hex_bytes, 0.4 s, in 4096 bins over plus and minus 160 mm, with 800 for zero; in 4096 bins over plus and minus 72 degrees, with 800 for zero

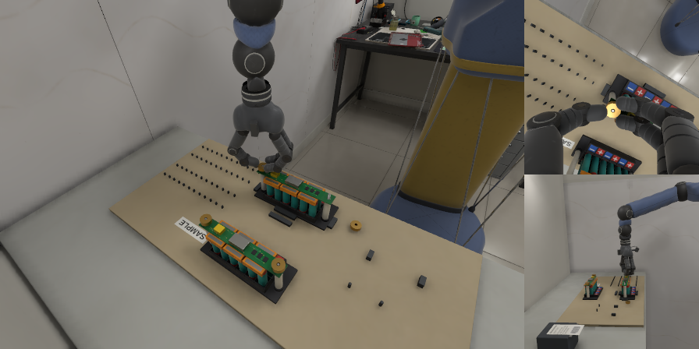R -22 427 497, 1 100 0, 98 -1 -17, 12, tips 0 -18 158, 15 16 160, -15 17 160. Base. Camera 529, -3 67 74, 100 5 0

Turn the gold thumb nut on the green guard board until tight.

81080F8057F67FBB74FFF800800800800800800800800800800800800
